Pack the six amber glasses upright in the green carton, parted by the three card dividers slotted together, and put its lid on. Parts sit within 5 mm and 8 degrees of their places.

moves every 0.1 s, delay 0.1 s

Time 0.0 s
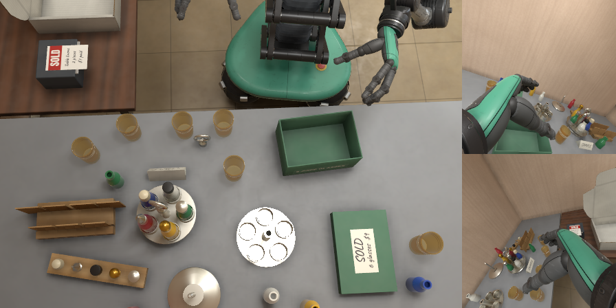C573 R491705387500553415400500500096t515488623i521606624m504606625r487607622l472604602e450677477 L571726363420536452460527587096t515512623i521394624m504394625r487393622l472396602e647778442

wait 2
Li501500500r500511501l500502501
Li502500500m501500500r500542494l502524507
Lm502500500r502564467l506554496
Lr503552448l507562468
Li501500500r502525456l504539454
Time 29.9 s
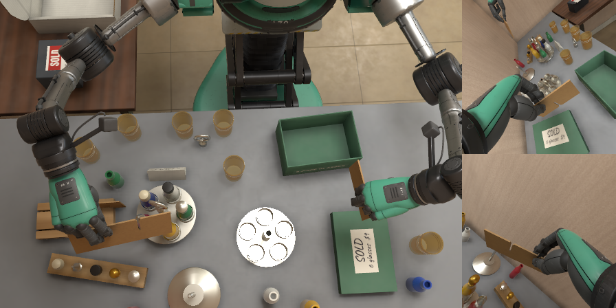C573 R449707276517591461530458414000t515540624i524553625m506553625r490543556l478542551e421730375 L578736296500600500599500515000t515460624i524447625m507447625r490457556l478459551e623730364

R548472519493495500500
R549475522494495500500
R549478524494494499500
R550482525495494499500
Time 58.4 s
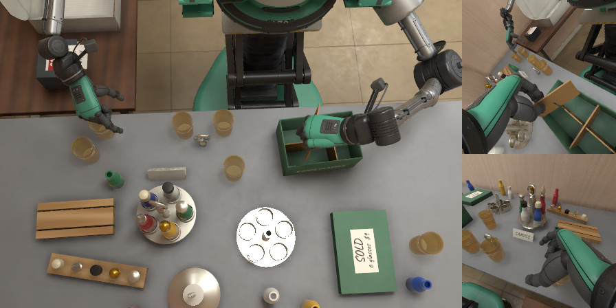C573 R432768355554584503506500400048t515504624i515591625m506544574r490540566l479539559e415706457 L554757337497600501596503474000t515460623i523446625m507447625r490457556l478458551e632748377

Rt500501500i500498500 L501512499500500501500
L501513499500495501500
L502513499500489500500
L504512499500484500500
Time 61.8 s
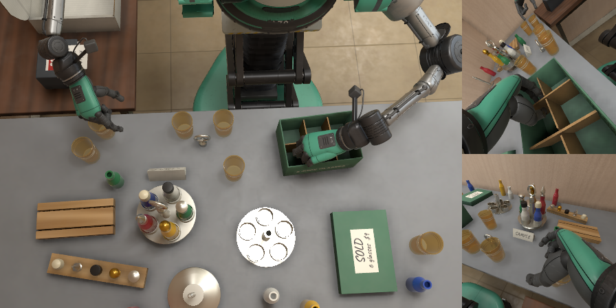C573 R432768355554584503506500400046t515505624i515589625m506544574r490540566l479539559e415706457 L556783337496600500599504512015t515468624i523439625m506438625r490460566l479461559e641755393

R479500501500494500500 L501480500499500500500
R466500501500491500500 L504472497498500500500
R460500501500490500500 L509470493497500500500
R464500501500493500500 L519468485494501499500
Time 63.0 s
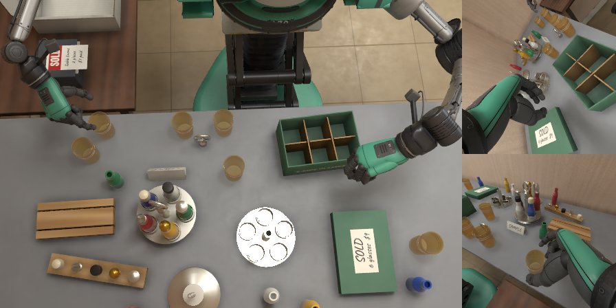C573 R413768356554584510519500402046t515505624i515589625m506544574r490540566l479539559e410711450 L585753312500595469600503508015t515468624i523439625m506438625r490460566l479461559e646743390

L540479467489500498500
L540480467488500498500
L539481467488500498500
L537481469489501498500
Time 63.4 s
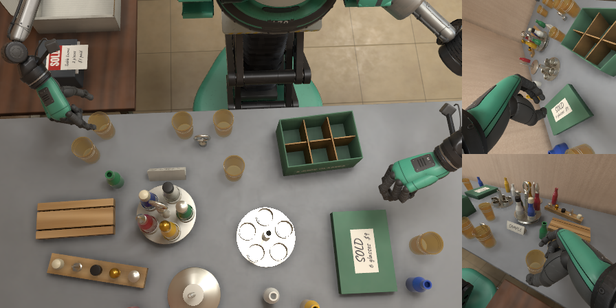C573 R413768356553584510519500402046t515505624i515589625m506544574r490540566l479539559e410711450 L602744298502589455600502507015t515468624i523439625m506438625r490460566l479461559e646739387

L534484472490501498500
L527487478492500499500
L518491485494500499500
R500500500500499500500 L508495493
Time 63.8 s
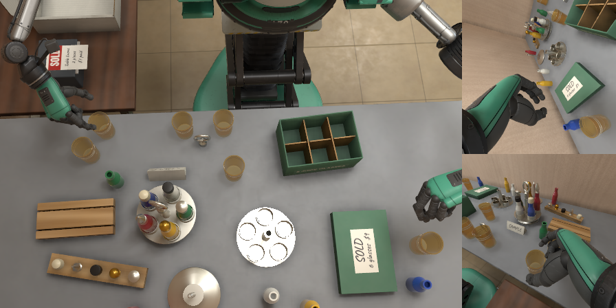C573 R413768356553584510519500402046t515505624i515589625m506544574r490540566l479539559e410711450 L615738287503583444600501506015t515468624i523439625m506438625r490460566l479461559e644736384

L502498498
L500499500
hold
R500500500
R502504497
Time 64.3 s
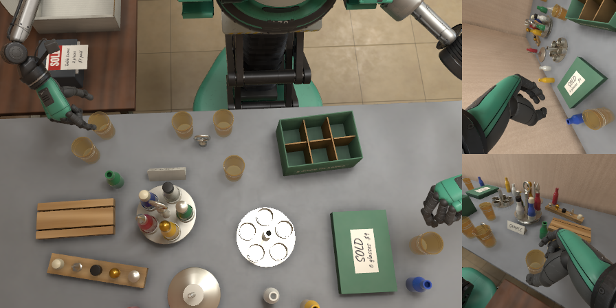C573 R413768356553584511520500402046t515505624i515589625m506544574r490540566l479539559e410711449 L616737286503582443600500506015t515468624i523439625m506438625r490460566l479461559e644736383

R504510493
R504515491501501500500t500505500i500495500r500500499
R503517492t500501500i500499500r500501500
R502516496t500504500i500496500
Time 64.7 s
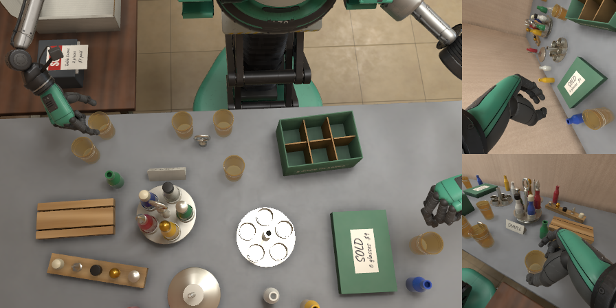C573 R415774353554584511519501402042t515508624i515586625m506544574r490540566l479539559e409712446 L616737286503582443600500506015t515468624i523439625m506438625r490460566l479461559e644736383

R501513499t500498500i500501500r500500501
R500507500i500501500
R500502500t500498500
hold
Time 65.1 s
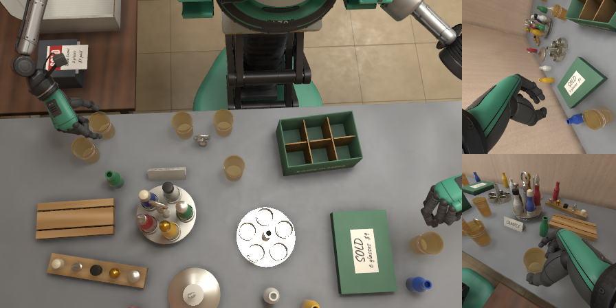C573 R415777352554584511519501402044t515506624i515587625m506544574r490540567l479539559e408712445 L616737286503582443600500506015t515468624i523439625m506438625r490460566l479461559e644736383

Rt500502500i500497500
Rt500504500i500495500
Rt500504500
Rt500504500i500495500
Rt500504500i500495500
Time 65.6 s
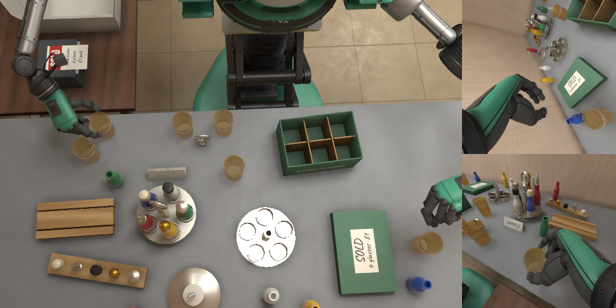C573 R415777352553584511519501402038t515510624i515582625m506544574r490540567l479539559e408712445 L616737286503582443600500506015t515468624i523439625m506438625r490460566l479461559e644736383

Rt500504500i500495500
Rt500503500i500495500
Rt500501500i500498500
Rt500505500i500494500m500500499r500500498l500500499
Rt501510499i501490499m500500497r500500497l501500497
Rt501511499i501489498
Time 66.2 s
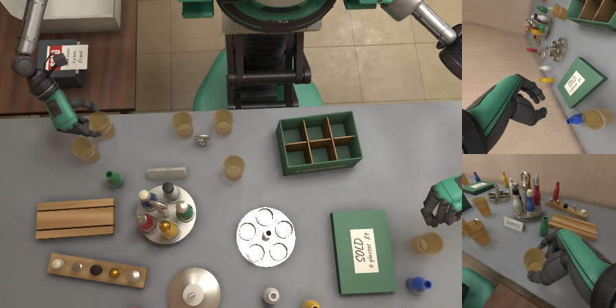C573 R415777352553584511519501402033t515512625i515578626m506544573r490540566l478539559e408712445 L616737286503582443600500506015t515468624i523439625m506438625r490460566l479461559e644736383

Rt501513499i501487498m500500497r500500497
Rm500500497r500500497l501500498
Rm500500497l500500498
Rm500500497r500500497l500500498
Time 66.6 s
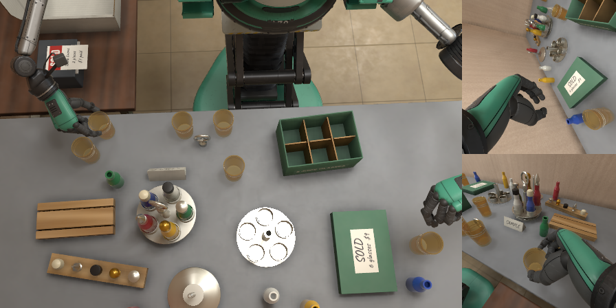C573 R415777352553584511519501402032t515513625i515577625m506544569r490540562l479539556e408712445 L616737286503582443600500506015t515468624i523439625m506438625r490460566l479461559e644736383

Rm500500497r500500497l500500498 Li500499500
Lt500505502i500493502m500503498
Rt500513498m500500497r500501497l500501498 Lt499518503i498479503m499514486
Lt500532502i497466501m499520466
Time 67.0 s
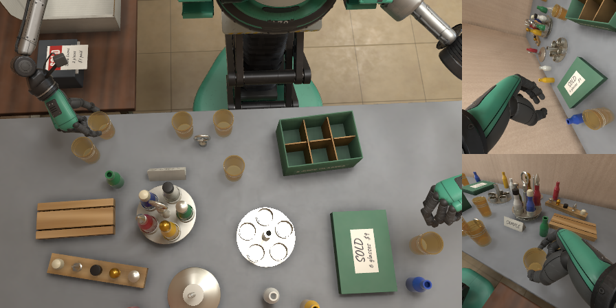C573 R415777352553584511519501402032t515513625i515577625m506544566r490540559l479540553e408712445 L616737286503582443600500506022t515474626i523430628m506443621r490460566l479461559e644736383

Lt500537498i493465497m500512459
Rm500501498r500501499l500501499 Lt501528496i495476495m501503467
Li495489496m501499482
hold
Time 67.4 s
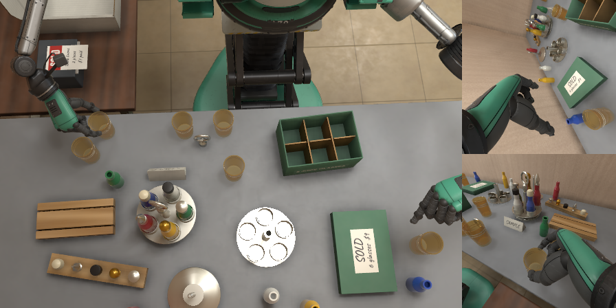C573 R415777352553584511519501402032t515514624i515578625m506545563r490541557l478541552e408712445 L616737286503582443600500506069t515511624i517397625m506456577r490460566l479461559e644736383

Rr499501499l500501499
R501498500 L501501500t500498501i499503501m500500499
R502490500500499500500 L503507499t500492501i500508500
R506480500500498500500 L506516497t500489501i500511500
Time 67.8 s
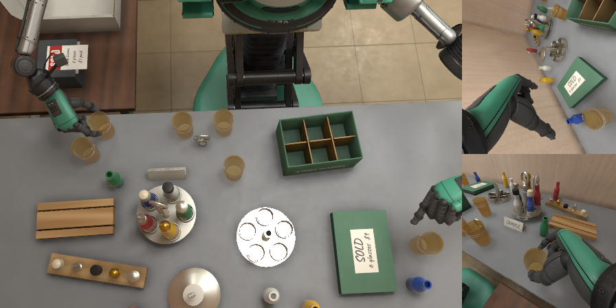C573 R415776352553584511520501402033t514514624i515578625m506545563r490542556l478542551e408712446 L616738286503582443600500506066t515510624i515402626m506456575r490460566l479461559e644737384

R517469499500495500500 L510528495t500486501i500510500
R530462499500492500500 L513537494i500503500e503510508
R541461499500490500500 L516543493t500495499i500502500
R547465499500490500500 L517545493t500498498
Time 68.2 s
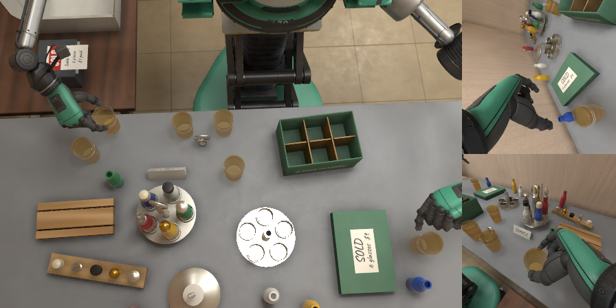C573 R426763352552584516529501404033t514514624i515578625m506545563r490542556l478542551e410710447 L621751284503582443600500506047t515496625i515410626m506456575r490460566l479461559e644740386

R551470499500490499500 L515544493t500502500i500506500m500500499
R553474499500489499500 L513539494t499500500i500501500
R555478499500489499500 L510529496t500497500i500503500
R556481499500490499500 L506519497t500490500i500506500m500500498r500500498l500500498
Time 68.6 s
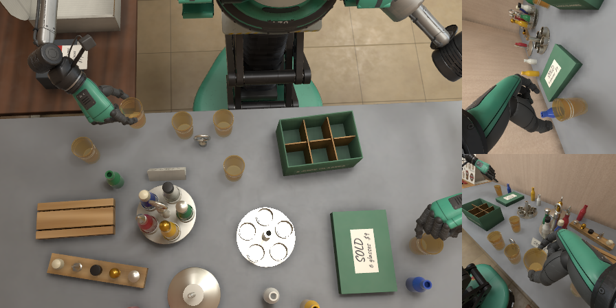C573 R447752352549584524543501410033t514514624i515578625m506545563r490542556l478542551e409709445 L627767281503582443600500505046t515496625i515414626m506456574r490460566l479461559e643745387

R557484499500490499500 L503509498t500499500i500498500m500500501r499500500l500501500
R557486499500490499500 Lm500500501l500500501
R558488499500489499500 Lr500500501
R558489499500490499500 Lr500500501
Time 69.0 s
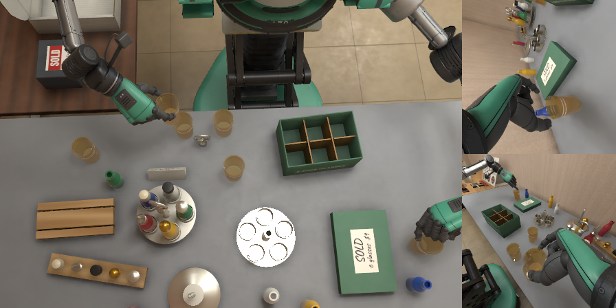C573 R470746353545584531556501417033t514514624i515578625m506545563r490542556l478542551e406710436 L628770281503582443600500505045t515494625i515412626m506456574r490460566l478461560e642746387

R559491499500490500500
R559492499500490500500
R559494499500490499500
R559495499500490499500
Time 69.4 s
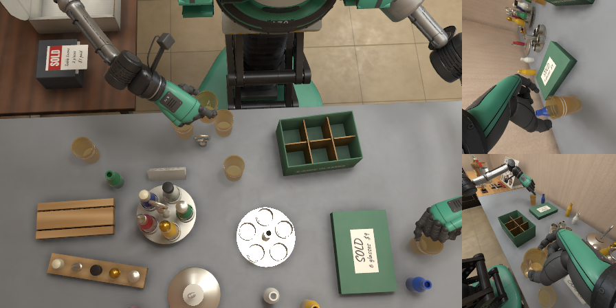C573 R494743353540584537567501426033t514514624i515578625m506545563r490542556l478542551e404715416 L628770281503582443600500506045t515495625i515412626m506456574r490460566l478461560e642746387

R559496499499490499500
R559497499499490500500e518518434 L500500501
R559498499500491500500e524514436
R559499499500493500500
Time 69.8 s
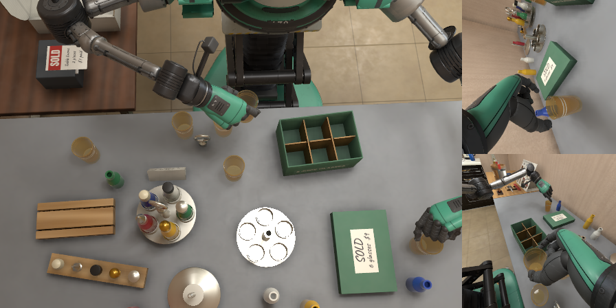C573 R518742353534584543577501437033t514514624i515578625m506545563r490542556l478542551e412723388 L628770281503582443600500505045t515495625i515412626m506456574r490460566l478461560e642746387

R559500500500495499500 L500500500
R559501500499497499500
R559502499
R558503499499500500500e543498460
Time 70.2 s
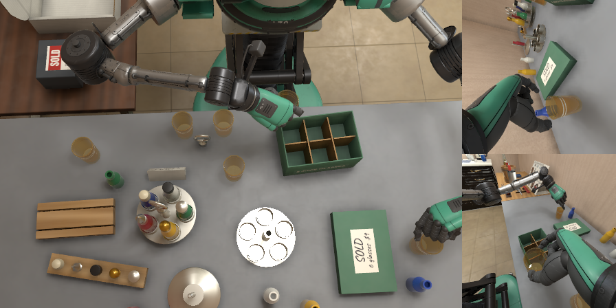C573 R543742353532584545581501441033t514514624i515578625m506545563r490542556l478542551e428726367 L628770281503582443600500506045t515495625i515412626m506456574r490460566l478461560e642746387

R558505499e546496464
R557507499e548497469
R555509499e549500474
R550510499e544500481
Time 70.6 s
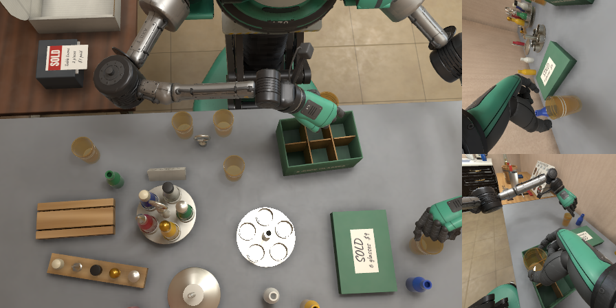C573 R566745354531584545581501441033t514514624i515578625m506545563r490542556l478542551e448725354 L628770281503582443600500506045t515495625i515412626m506456574r490460566l478461560e642746387

R538509499e534500487
R525507498e522500493
R512505498e510501497
Re503500499
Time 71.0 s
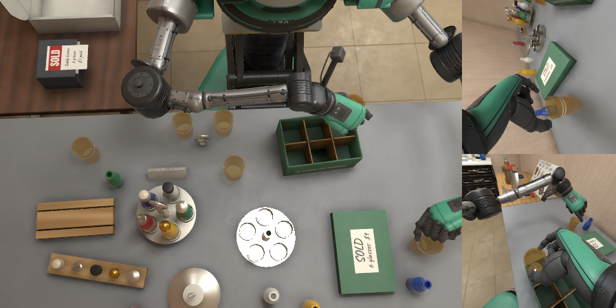C573 R578748354532584544581501441033t514514624i515578625m506545563r490542556l478542551e459726350 L628770281503582443600500505045t515495625i515412626m506456574r490460566l478461560e642746387

hold
hold
hold
hold
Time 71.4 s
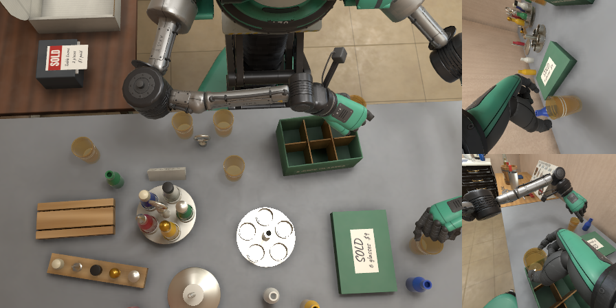C573 R578748353532584544581500441033t514514624i515578625m506545563r490542556l478542551e459726350 L628770281503582443600500505045t515495625i515412626m506456574r490460566l478461560e642746387

R498508496 L501504498500499500500
R497518493 L502510495t500499500i500501500
R498530494501500500500 L502515494t500498500i500503500r500500499l501500499
R499536497 L502515495t500500499i500501500r501500500
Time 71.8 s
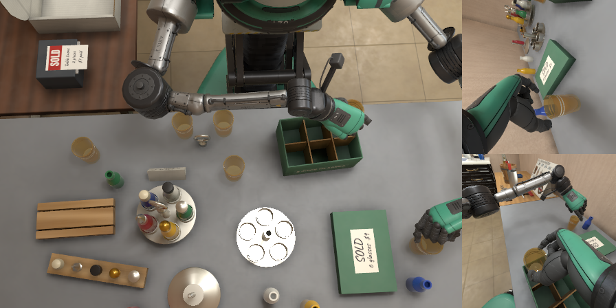C573 R578755352532584544581501441033t514514624i515578625m506545563r490542556l478542551e458729351 L628773279503582443600500506044t515494625i515413626m506456574r490460566l479461560e641747386

R500539499e497517504 L501514497t500498500i500503500r500500499
R499538500e497515504 L501511499t500493500i500507500m500500497r500500498l500500498
R499531500e498512504 L500506501t500496500i500504500m500501500r499500500l500500501
R500522500 L500503501t500497500i500504500m500500501r500500501l500500501
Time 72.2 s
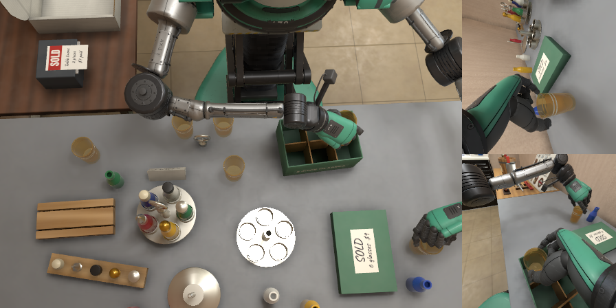C573 R577770351532584545581501441033t514514624i515578625m506545563r490542556l478542551e457736353 L629778278503582443600500506037t515489625i515419626m506456573r490460565l479461558e640748385

R500514500 Lt500497500i500505500
R500511501 Lt500501500
R500508501 Lt500501500i500501500
R500507501t501509499i501490499r500501500 Lt500496500i500504500m500500499r500500499l500500499
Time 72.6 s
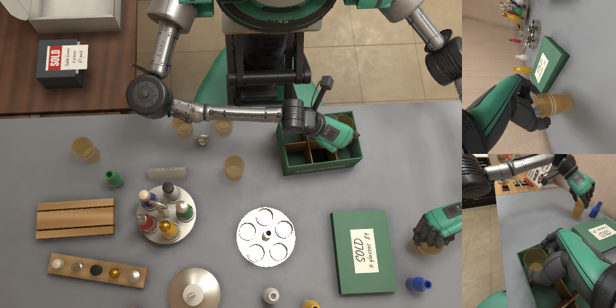C573 R578775351532584545581501441033t514514624i515578625m506545563r490542556l478542551e457738353 L629778278503582443600500506036t515490625i515421626m506456575r490460566l479461560e640748385

Rt500503500i500497500 Lt501490499i501508499m500500497r500500497l500500497
R500501500t500499500i500501500r500499500 Lt501488499i501511498
Rt500499500i500501500r500499500 Lm500500497r500500497l501500497
Rt500498500i500502500 Lt501487499i501513498m500500497r500500497l501499498
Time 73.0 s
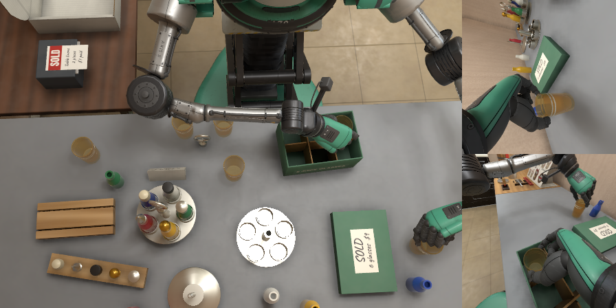C573 R578776351532584545581501441035t514512624i514579625m506545563r490542556l478542551e457739354 L629778278504582443600500506033t515488624i515422625m506456572r490460563l479461557e640748385

Lm500500497l501499498
Lm500500497r500500497l500500498
Ri500502500 Lm500500497l500500498
Lm500500497r500499497l500500498
hold
Lm500500497r500499498l500499498
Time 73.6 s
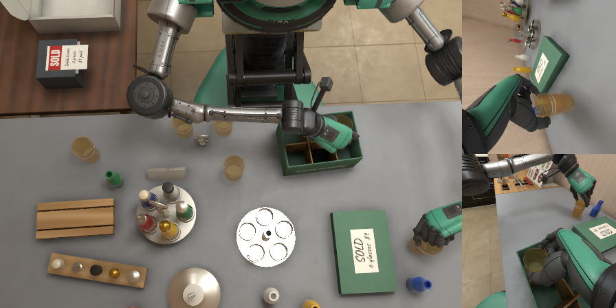C573 R578776351532584545581501441037t514511624i514580625m506545563r490542556l478542551e457739354 L629778278504582443600500506033t515488624i515423625m506456566r490459558l479460553e640748385

R500499500i500502500 L500497500
R500495500 L499490501m500499498r499499498
R499489499i500503500 L497480503500501500500
R498482499t500501500 L489469511500505500500
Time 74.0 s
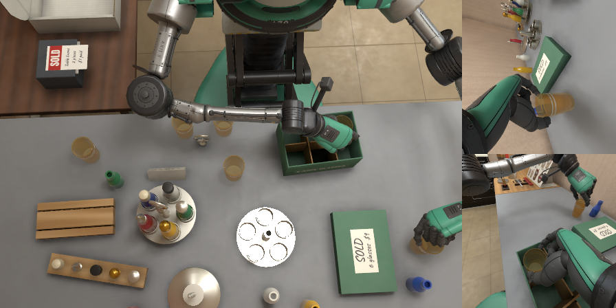C573 R578774351532584545581501441037t514511624i514581625m506545563r490542556l478542551e457738353 L628775279503582443600500506034t515488624i515423625m506455564r490458556l478459552e641747385

R496477497 L481462519500508500500t500487499i501512499m500499499r500498499l500499499
R488469491i501500500m500499504r500500503l500499501 L473462526499510500500
R480462485t500497500i500503500m500498507r500499504l501498505 L469466530500511500500e512494513
R471459482t500494500i500506500m500499509r500499507l500498504 L465471533500511500500
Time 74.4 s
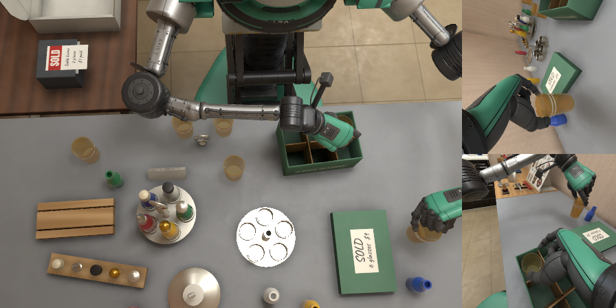C573 R573763347532584544580501441037t514511624i515583625m506544566r490541558l478541552e454733353 L618760288496582442600500493034t515488625i515423626m506454563r490457555l478458551e645745389

R466459482t501494500l501498506e476481506 L463474535500511500500
R461461482m500501505r500500504e474483509 L462478536500511501500
R458464483r500500502l501500504e472487512 L461481537501511501500
R454469485500501500500m500500502r500500502l500500502e470491516 L460484537501511501500
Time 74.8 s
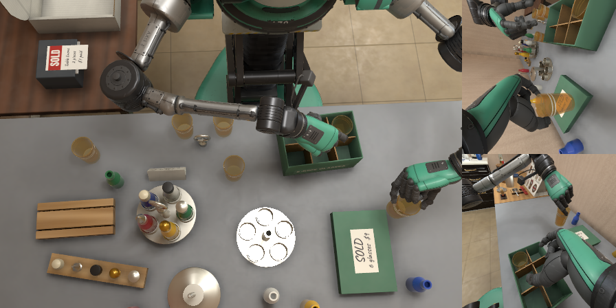C573 R558747340532584544580501441046t515505624i515588625m506544574r490540564l479539558e443727357 L602751302488582443598500479034t515488625i515423626m506454563r490457555l478458551e648744394

R452473487500502500500r500500502e469492519 L460487537500511500500
R449476489500505500500e466492524 L459488538500511500500
R447480490500509500500e464492529 L459491538500511501500
R445483491500513500500 L459494538501511501500
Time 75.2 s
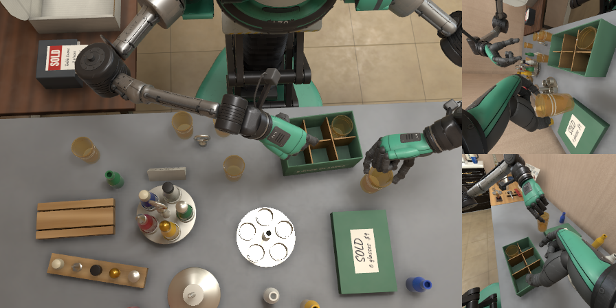C573 R538737334536584541576500435046t515505624i515588625m506544574r490540566l478539559e429723366 L585747317480582446593499464034t515488625i515423626m506454563r490457555l478458551e649744397

R444486492501516501500 L459497537501511501500
R444488494501517501500 L461502536501511500500
R443491495500517500500 L465506533500510500500
R443493495500517500500 L474507525500508500500
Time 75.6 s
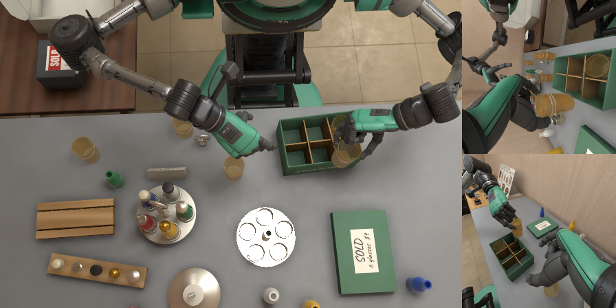C573 R515732331545584532558500419046t515505624i515588625m506544574r490540566l478539559e415721383 L569748332472582450587500451034t515488625i515423626m506454563r490457555l478458551e648746397

R442495496500518501500 L482507516500506501500
R443497497500518501500 L491505507
R443499499500518500500
R443502500501517500500
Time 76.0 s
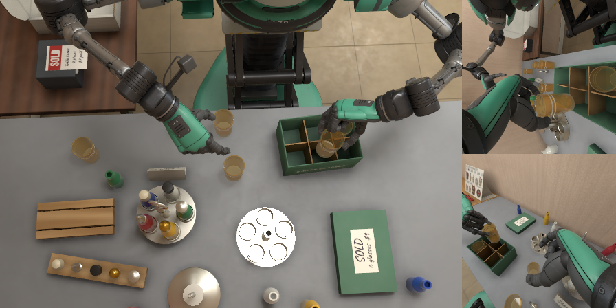C573 R492731329551584519535500407046t515505624i515588625m506544574r490540566l478539559e406717404 L564750336469582451584500446034t515488625i515423626m506454563r490457555l478458551e648748397

R442504500500517501500
R442505501500518501500e498491547
R443507502500518500500e501494545
R444510503500518500500e503496544
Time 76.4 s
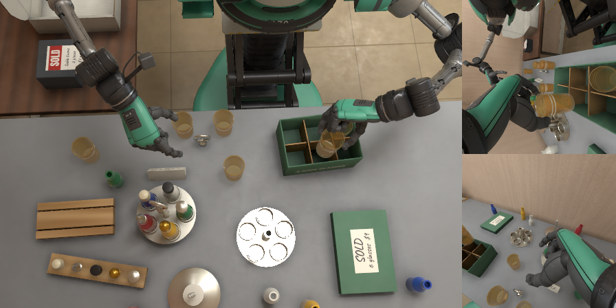C573 R468733328555584506511500401046t515505624i515588625m506544574r490540566l478539559e404714425 L564750336469582452584500446034t515488625i515423626m506454563r490457555l478458551e648748397

R444512504500518500500
R445515505500518501500
R446517506500518501500
R447519507500518501500
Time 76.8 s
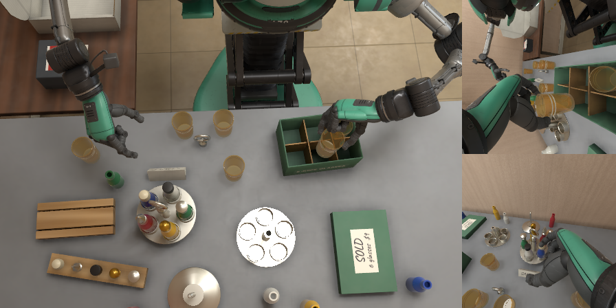C573 R445739329554584492486500401046t515505624i515588625m506544574r490540566l478539559e407711440 L564750336469582452584500446034t515488625i515423626m506454563r490457555l478458551e648748397

R447521508500518500500
R449525509500518500500
R452528511500518500500 L500499501
R455531513501518501500e509495518
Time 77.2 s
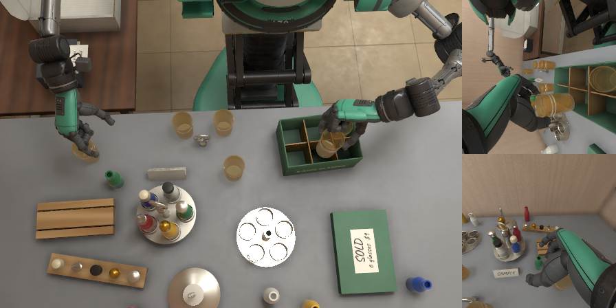C573 R424749332551583479461500408046t515505624i515588625m506544574r490540566l478539559e411708450 L564750336469582452584500446034t515488625i515423626m506454563r490457555l478458551e648748397

R458534514501518501500
R463536514500518500500
R469535514500516500500
R477528512500512501500
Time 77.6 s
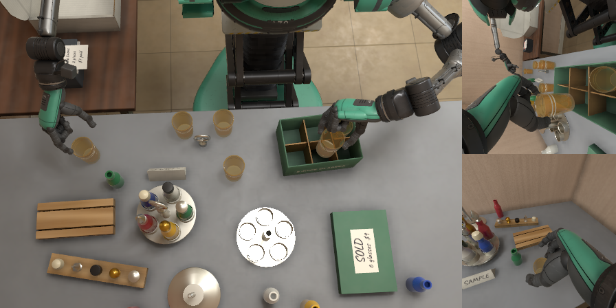C573 R408763337544583467440501420046t515505624i515588625m506544574r490540566l478539559e414705455 L564750336469582451584500446034t515488625i515423626m506454563r490457555l478458551e648748397

R485519509500508501500
R493510505500505500500
hold
hold
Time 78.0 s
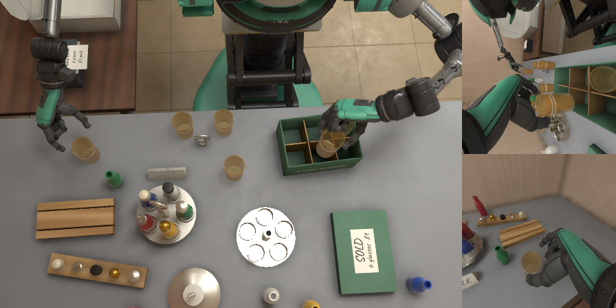C573 R404768339541584464434500425046t515505624i515588625m506544574r490540566l478539559e414703455 L564750336469582451584500446034t515488625i515423626m506454563r490457555l478458551e648748397

hold
R502505496 L500508502
R504511492500500501500 L500518504e504501510
R505516490t500505500i501496500m500500499r500500499 L500529504e506502515
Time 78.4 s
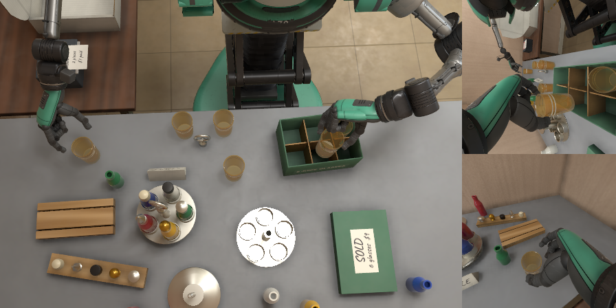C573 R405770338541584464434500425046t515505624i515588625m506544574r490540566l478539559e413703453 L564753337469582452584500446034t515488625i515423626m506454563r490457555l478458551e648748399

R504517492t500501500i501499500m499500500r500499500 L500534502500500499500
R502515496t500505500i501496500m500500499r500500499 L500538501
R500513499t500502500i500498500m500500501r500500501 L500537500
R500507500t500504500i500495500 L501530500
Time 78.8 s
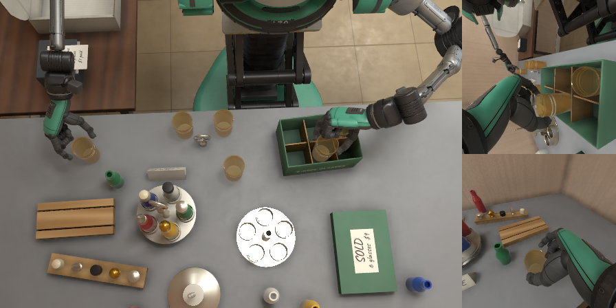C573 R406777335540584464434500425040t515509624i516585625m506544574r490540566l478539559e411704449 L564768337469582452584500446034t515488625i515423626m506454563r490457555l478458551e649751404

R500502500t499504500i499495500 L501522500
Rt500504500i500495500 L500515500
Rt500504500i500495500 L500511500
R500500500i500495500 L500508500
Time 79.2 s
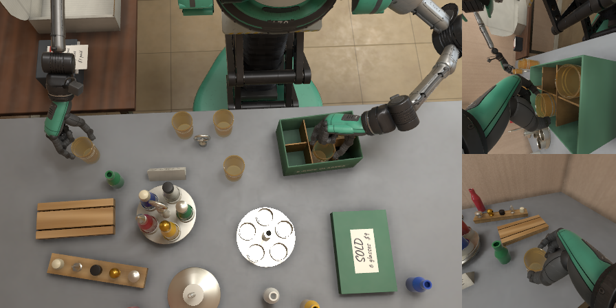C573 R406778335540584464434500425034t515512624i515579625m506544575r490540566l478539559e411704449 L564775337469582452584500446034t515488625i515423626m506454563r490457555l478458551e649753407

Rt500499500i500499500 L500507500t501490499i501509499
Rt500504500i500496500m500500499r500500499 Lt500497500i500503500
Rt500509499i501492499m500500497r500500497l501501498 Lt500501500i500499500
Rt500512499i501489499 L500499501t500501500i500499500
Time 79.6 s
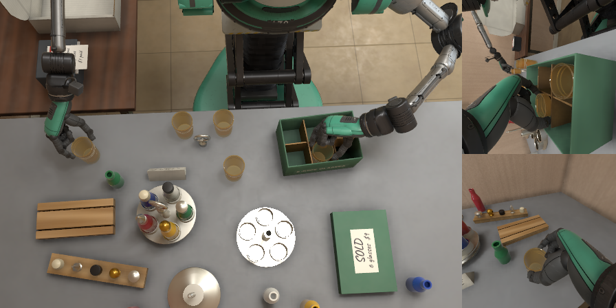C573 R406778335540584464434500425033t515513624i515578626m506544574r490540565l478539559e411704449 L564777337469582452584500446036t515489625i515422626m506454563r490457555l478458551e649753407

Rm500500497r500500497l501501497 Lt500502500i500498500
Rt501513499i501488498m500500497r500500497 Lt500502500i500498500
Rm500500497r500500497l500500498
Rm500500497r500500497l500500498 L500500500
